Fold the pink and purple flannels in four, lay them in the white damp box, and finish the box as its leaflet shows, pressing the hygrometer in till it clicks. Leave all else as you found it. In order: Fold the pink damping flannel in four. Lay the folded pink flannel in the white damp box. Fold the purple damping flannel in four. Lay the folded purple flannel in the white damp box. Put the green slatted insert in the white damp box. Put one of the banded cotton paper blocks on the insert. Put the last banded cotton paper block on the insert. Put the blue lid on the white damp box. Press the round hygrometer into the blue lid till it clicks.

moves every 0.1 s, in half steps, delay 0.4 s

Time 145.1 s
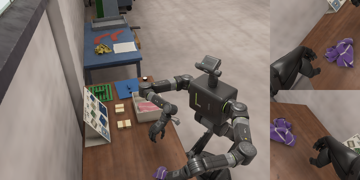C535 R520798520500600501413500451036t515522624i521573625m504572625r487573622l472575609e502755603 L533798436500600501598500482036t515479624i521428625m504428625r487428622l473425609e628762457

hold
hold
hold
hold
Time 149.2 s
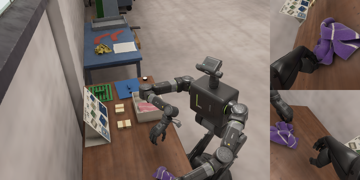C535 R520798518500600500413500451036t515522624i521573625m504572625r487573622l472575609e503755600 L514834445483597485565500424000t515462625i521447626m504449626r487449622l472444609e603780468

L506468505503496497500t501486495i498510497m501504498
L509450508504494495500t502479491i498514494m501506497l500501500
L512440513505492494500t503476490i498515494
L514428517507490495500
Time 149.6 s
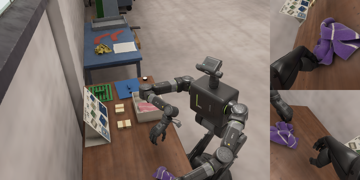C535 R520798518500600500413500451036t515522624i521573625m504572625r487573622l472575609e503755600 L514834446483597485565500424000t515461626i522448626m504453626r487453622l472450609e603780467

L514422520507488495500
L515418526508484494500
L512418529506482492500e521458484
L512434526505486494500
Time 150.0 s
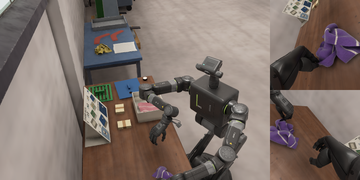C535 R520798518500600500413500451036t515522624i521573625m504572625r487573622l472575609e503755600 L516826447486598487568500427000t514460625i522451625m504454625r487453622l473451609e606775465

L510452519504490495500
L507472511504494498500
L502482507
L502490504
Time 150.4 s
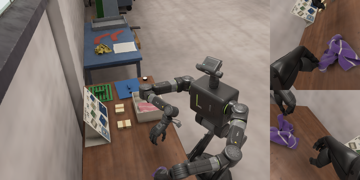C535 R520798518500600500413500451036t515522624i521573625m504572625r487573622l472575609e503755600 L518810451491599491575500434000t513459625i522451625m504454625r487453622l472451609e612769461

hold
hold
hold
hold
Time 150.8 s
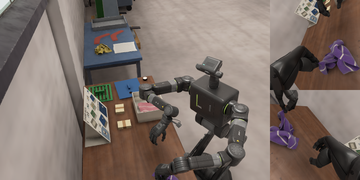C535 R520798518500600500413500451036t515522624i521573625m504572625r487573622l472575609e503755600 L520803454494600493579501438000t513459625i522451625m504454625r487453622l472451609e613765460

R502492513496500499500t500498500i500501500m500501500r500501500l500501500 L502472513500496500500
R503486524491500495500t500493500i500507500m500507500r500507500l500507500 L505444522501490498500
R504480535485502493500 L507412532503486497500
R505476541482502490500 L508398541504484495500
R505474544481502489500 L508386543505482497500e499440502
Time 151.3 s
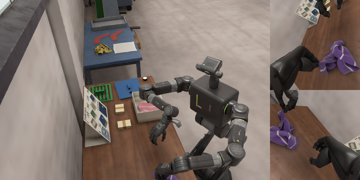C535 R520798518500600500413500451036t515522624i521573625m504572625r487573622l472575609e503755600 L520803454494600493579501438000t513459625i522451625m504454625r487453622l472451609e613765459

R504474542482502490500 L506388542505482497500
R505474541482502490500 L508388541507482495500
R505476541482502490500 L508388543507482495500
R505476541481502489500 L508388546505478497500
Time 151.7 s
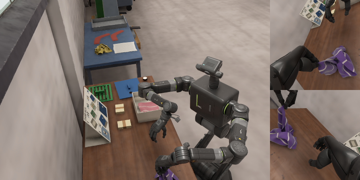C535 R521794524505599490412500452049t515515624i521579625m504579625r487580622l472582609e500757611 L521785460496600494584500446000t513459625i522451625m504454625r487453622l472451609e615755459

R505476538481502489500 L510390550503474500500e497436516
R503478534479502490500 L512392554500470500500e502430520
R503482531478502489500 L513392556500468500500e501432524
R501484530478504489500 L514396558500466500500e495432530
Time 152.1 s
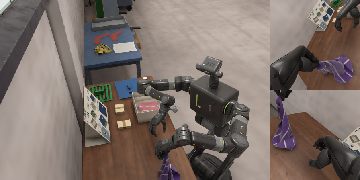C535 R522789532512597477412500453050t515515624i521579625m504579625r487580622l472582609e499759624 L522763469500600499591500458000t513459625i522451625m504454625r487453622l472451609e614744461

R500482528478504489500 L511394559500466500500e492428538
R501482527479504490500 L512396557500466500500e490428543
R504482527481502489500 L512402554500468500500e490430549
R503486521484502491500 L511420546500472500500
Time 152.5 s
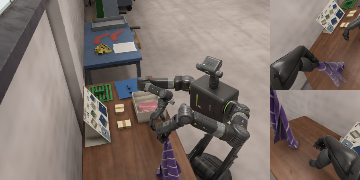C535 R522785538519591462411500455050t515515624i521579625m504579625r487580622l472582609e500761637 L524741480500600499598500478000t513459625i522451625m504454625r487453622l472451609e614730466

R503490515487502494500 L508444531500478500500
R501494508493502496500 L504466517
L505480507500496500500
R503498500 L505488504
